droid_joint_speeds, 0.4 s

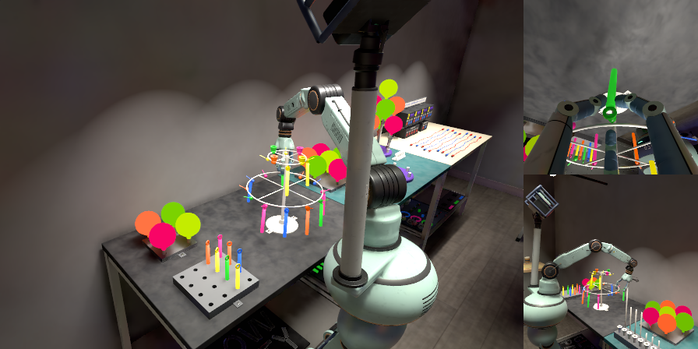R joints 24 50 64 9 74 141, 537 -216 957, -17 19 -97, -97 -21 13, 43, tips 0 -14 147, 12 8 147, -52 30 147. Torso joints 305. Base. Camera -385 866 1579, 63 -65 -42, -70 -71 4

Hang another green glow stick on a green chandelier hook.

[0.03, -0.08, 0.17, 0.10, -0.14, -0.09, 0.80, 0.000, 0.000, 0.000, 0.000, 0.000, 0.000, 0.000, 0.000, 0.000, 0.000, 0.000, 0.000, 0.000]
